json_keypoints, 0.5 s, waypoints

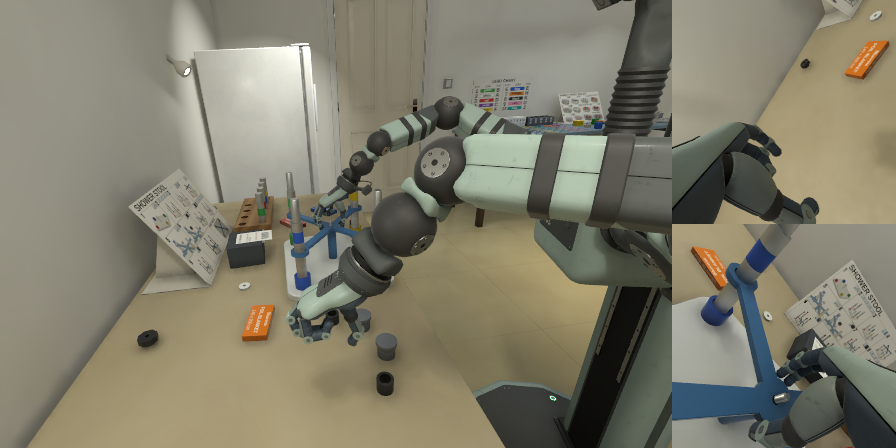R 638 -211 135, 1 -1 -100, 96 28 1, 52, tips 12 7 105, 20 71 105, 5 72 106, -9 36 47. L 548 329 201, -1 0 -100, -100 -7 1, 34, tips 13 -6 102, 13 -69 92, 5 -37 62, -9 -33 55. Base. Camera 467 666 521, 16 -90 -40, -99 -15 -5
{"right": {"points": [636.6, -210.1, 255.4, 603.5, -221.5, 135.1, 672.4, -201.2, 135.7], "thumb": [12.3, 7.2, 104.7], "index": [19.6, 71.4, 105.5], "middle": [5.0, 72.0, 105.5], "ring": [-8.6, 35.7, 47.4]}, "left": {"points": [548.7, 329.6, 320.6, 520.9, 327.1, 200.8, 574.5, 330.9, 200.4], "thumb": [13.3, -6.3, 101.9], "index": [13.1, -68.7, 91.8], "middle": [5.3, -36.5, 62.3], "ring": [-8.6, -33.4, 55.3]}, "base": [0.0, 0.0, 0.000]}

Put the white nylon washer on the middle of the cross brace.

{"right": {"points": [635.5, -210.6, 284.8, 595.6, -224.4, 164.7, 676.7, -200.0, 164.8], "thumb": [12.5, 0.5, 104.6], "index": [19.6, 77.1, 105.4], "middle": [4.9, 77.7, 105.5], "ring": [-8.5, 33.7, 55.0]}, "left": {"points": [608.1, 404.7, 245.5, 583.3, 401.3, 125.7, 631.5, 407.7, 125.4], "thumb": [12.6, -9.9, 91.3], "index": [13.1, -67.7, 91.0], "middle": [5.4, -36.2, 62.7], "ring": [-8.8, -33.6, 56.2]}}
